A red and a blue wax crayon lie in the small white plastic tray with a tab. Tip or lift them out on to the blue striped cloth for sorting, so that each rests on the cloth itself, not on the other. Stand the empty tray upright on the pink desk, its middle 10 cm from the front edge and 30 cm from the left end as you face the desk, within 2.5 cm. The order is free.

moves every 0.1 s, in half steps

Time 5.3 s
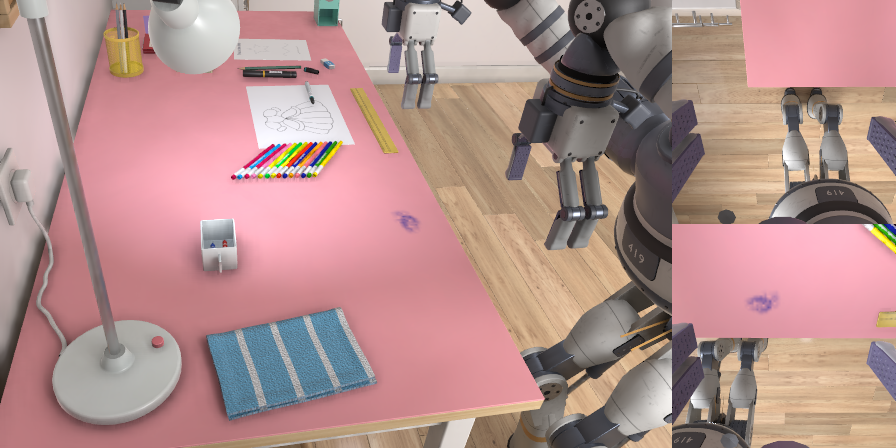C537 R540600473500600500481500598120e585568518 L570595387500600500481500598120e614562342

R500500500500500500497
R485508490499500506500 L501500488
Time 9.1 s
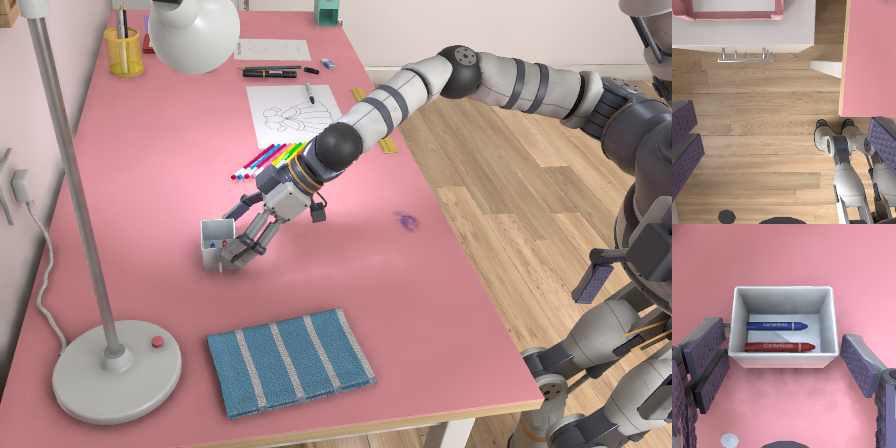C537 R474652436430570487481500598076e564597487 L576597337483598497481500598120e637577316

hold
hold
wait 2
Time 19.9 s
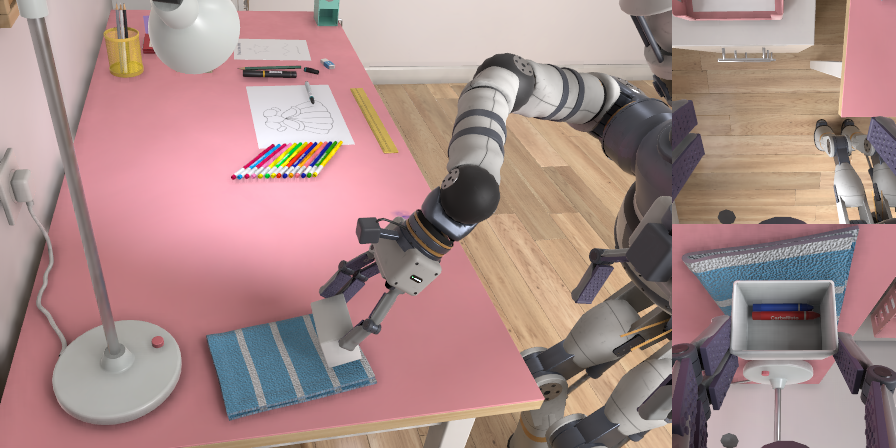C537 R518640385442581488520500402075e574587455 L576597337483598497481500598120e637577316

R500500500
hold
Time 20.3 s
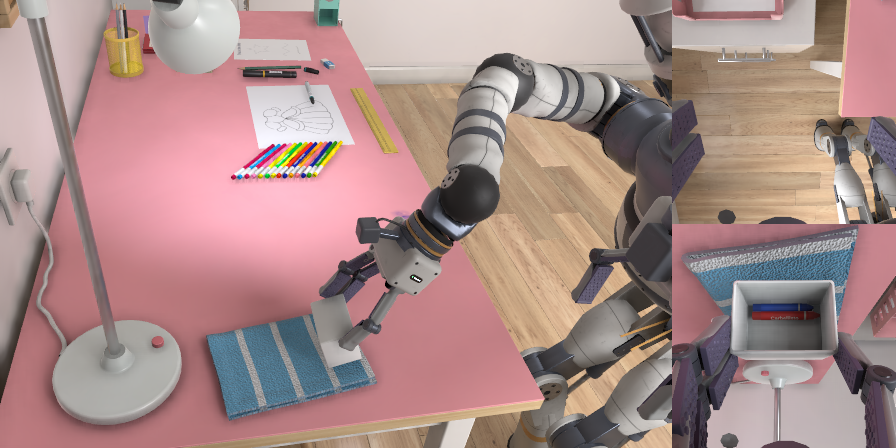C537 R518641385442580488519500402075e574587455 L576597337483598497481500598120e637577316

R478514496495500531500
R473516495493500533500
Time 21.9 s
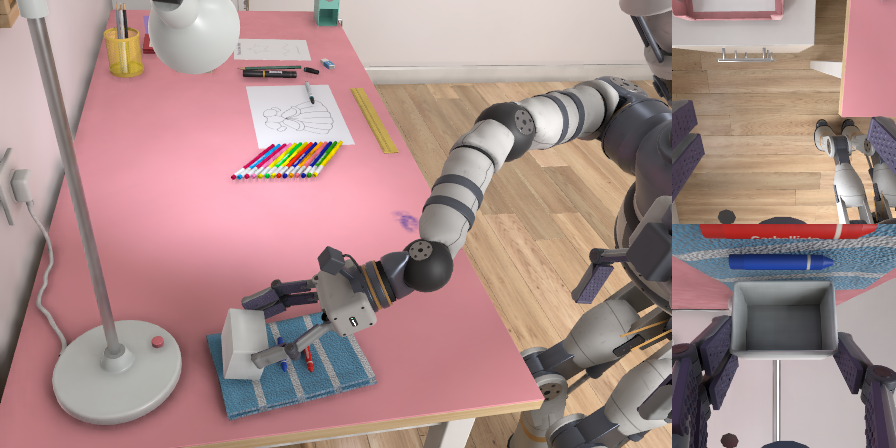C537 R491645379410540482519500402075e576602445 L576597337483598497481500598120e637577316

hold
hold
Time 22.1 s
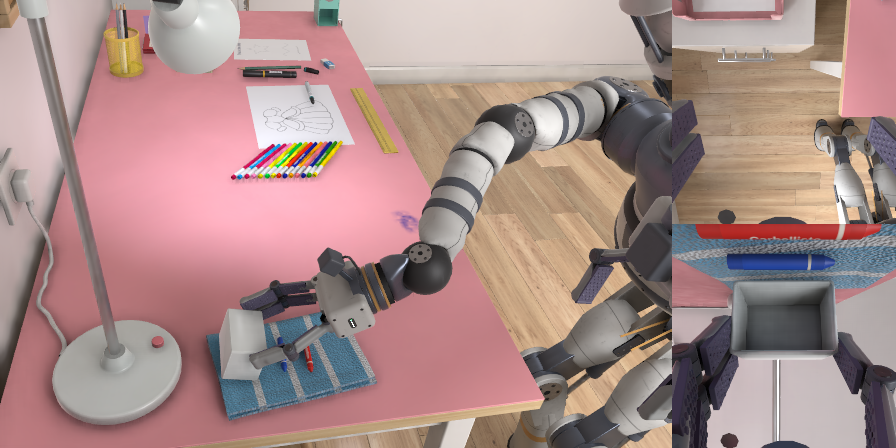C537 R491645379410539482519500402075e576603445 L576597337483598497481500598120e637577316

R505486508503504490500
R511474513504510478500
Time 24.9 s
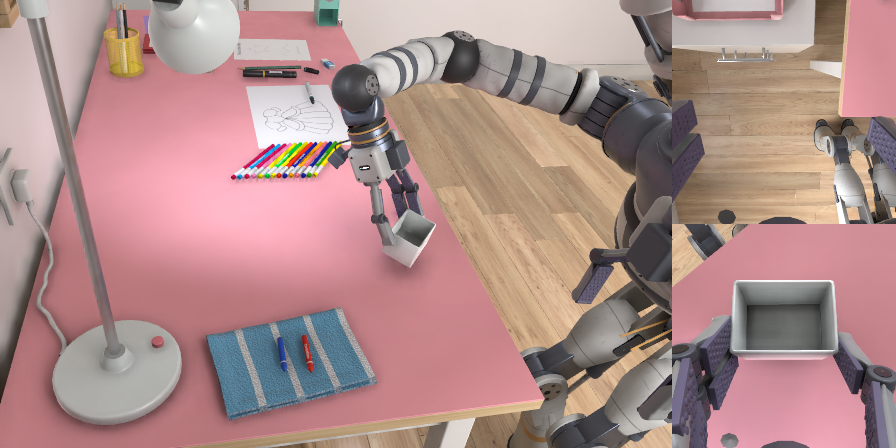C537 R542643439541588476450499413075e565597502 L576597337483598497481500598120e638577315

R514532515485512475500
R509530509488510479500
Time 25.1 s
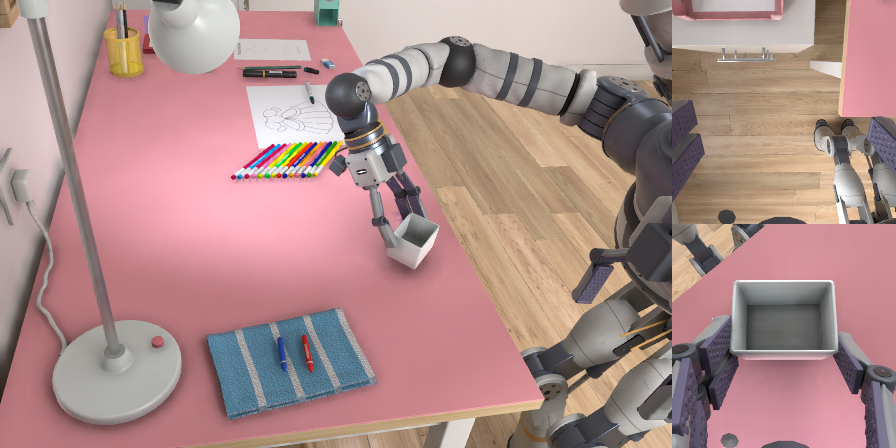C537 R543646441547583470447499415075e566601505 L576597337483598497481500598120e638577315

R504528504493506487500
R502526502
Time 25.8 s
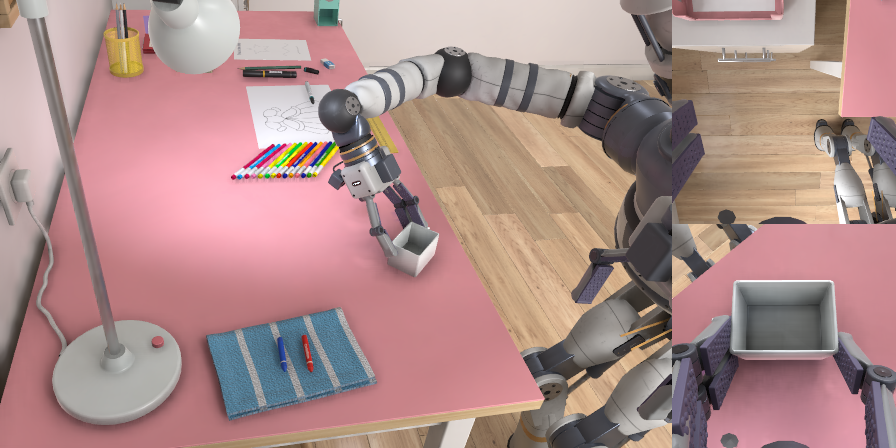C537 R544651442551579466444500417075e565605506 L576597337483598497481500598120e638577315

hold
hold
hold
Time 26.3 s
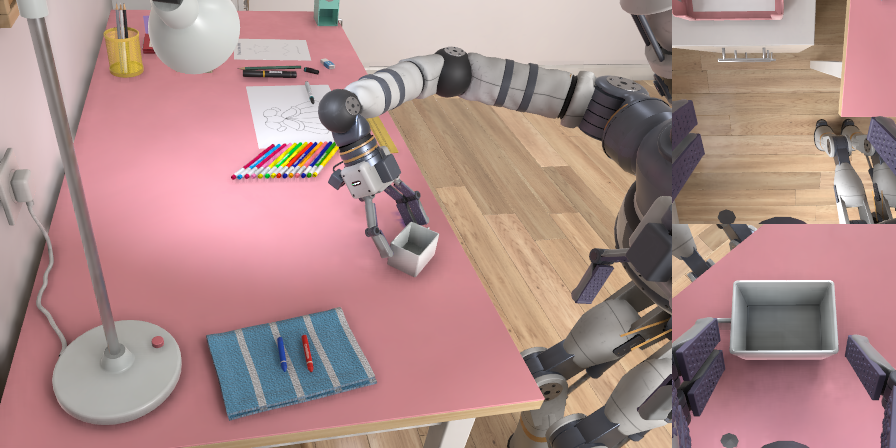C537 R544651442551579466444500417096e565606506 L576597337483598497481500598120e638577315

hold
hold
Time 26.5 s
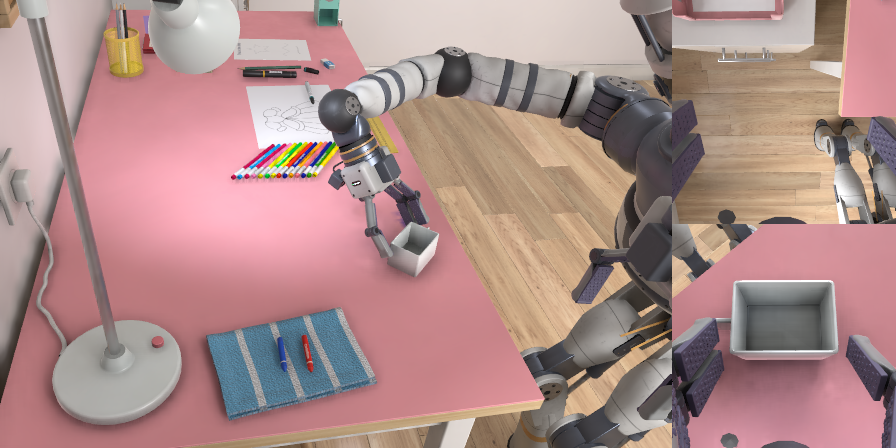C537 R544651442551579466444500417096e565605506 L576597337483598497481500598120e638577315

R498496500500500500508
R487476509
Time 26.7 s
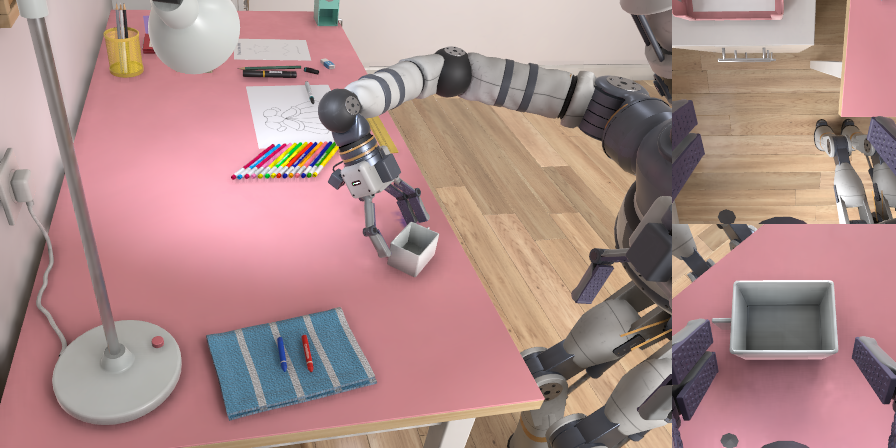C537 R544651442551579466444500417104e565605506 L576597337483598497481500598120e638577315

R472452519500500500504
R462428524
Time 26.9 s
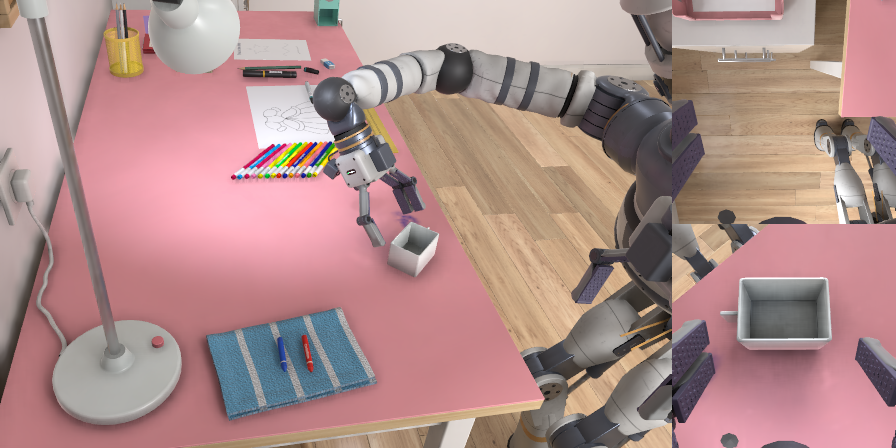C537 R541645444551579466444500417107e565604505 L576597337483598497481500598120e638577315

R462414524500500500503
R468408521
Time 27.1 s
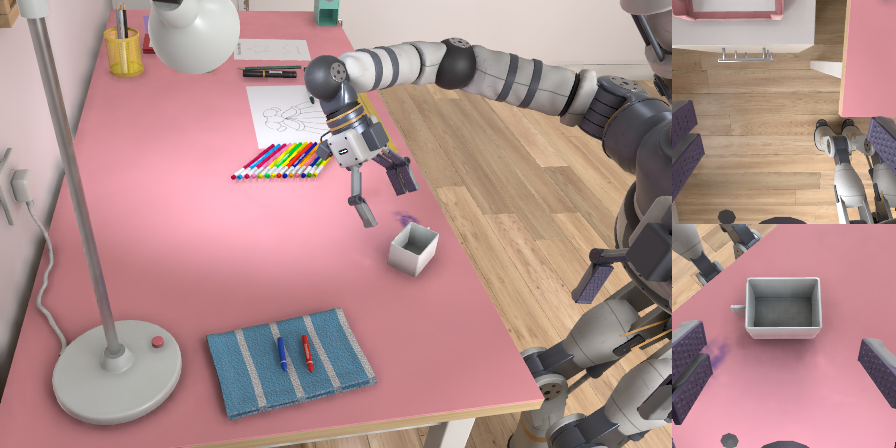C537 R537637446551579465444500417110e565600502 L576597337483598497481500598120e638577315

R476412517
R487442509
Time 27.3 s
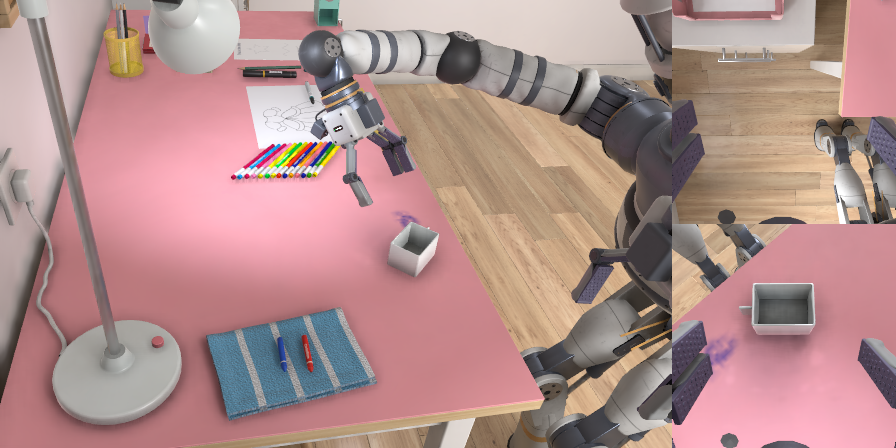C537 R535631448551579465444500417110e565596499 L576597337483598497481500598120e638577315

hold
hold
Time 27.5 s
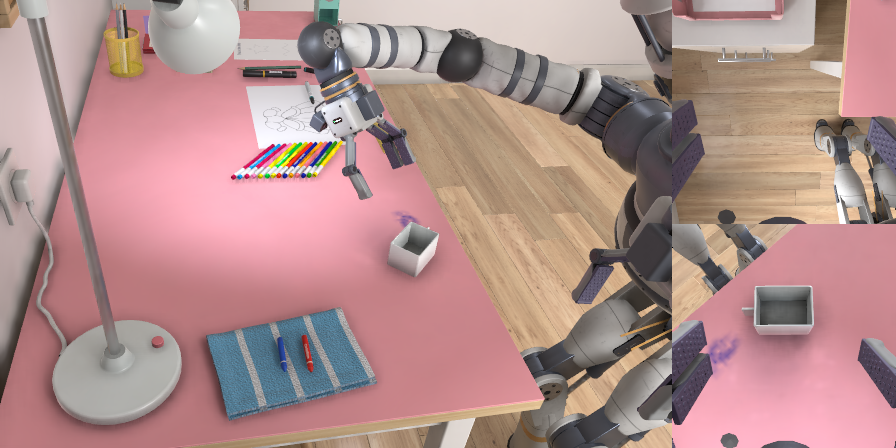C537 R535628448551579466444500417110e565594497 L576597337483598497481500598120e638577315

hold
hold
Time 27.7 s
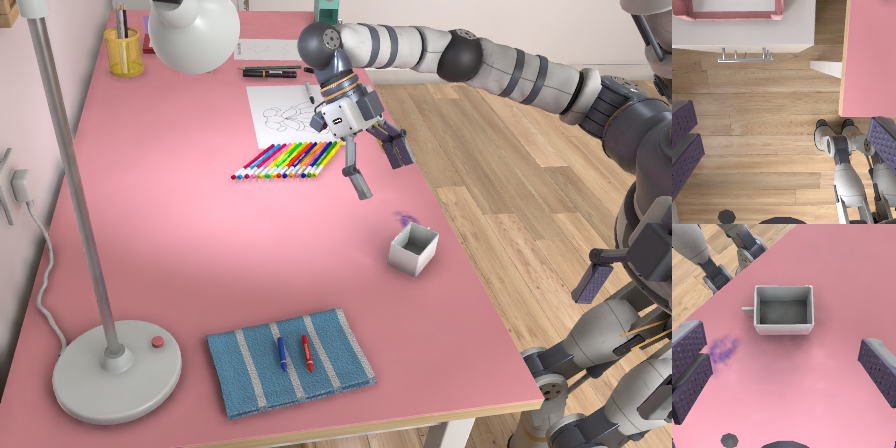C537 R535628448551579466444500417110e565594497 L576597337483598497481500598120e638577315

hold
hold
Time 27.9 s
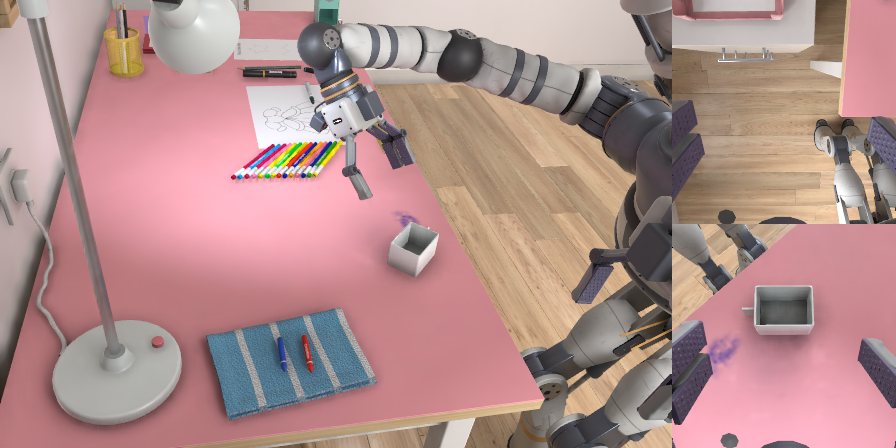C537 R535628448551579466444500417110e565594497 L576597337483598497481500598120e638577315

hold
hold
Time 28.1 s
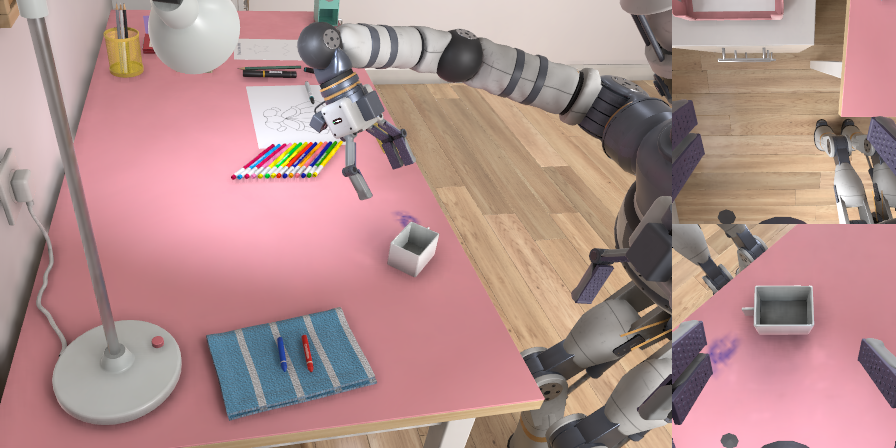C537 R535628448551579466444500417110e565594497 L576597337483598497481500598120e638577315

done
